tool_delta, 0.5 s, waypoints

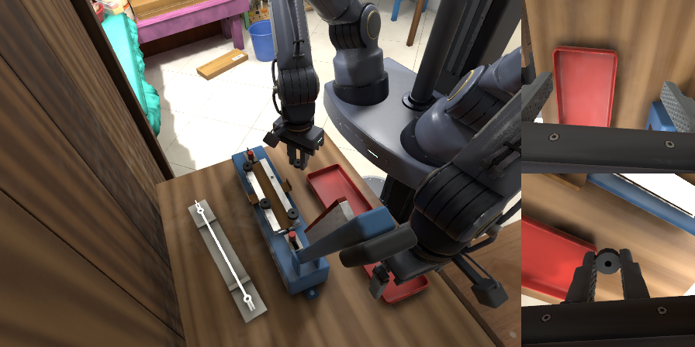R 35 588 527, 0 100 1, -78 -1 62, 22. L 194 541 206, 0 100 0, -94 0 -35, 110. Base. Camera 666, -8 76 64, 99 10 0

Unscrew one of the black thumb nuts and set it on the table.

R500500550500500561490 L500500500 B500500500
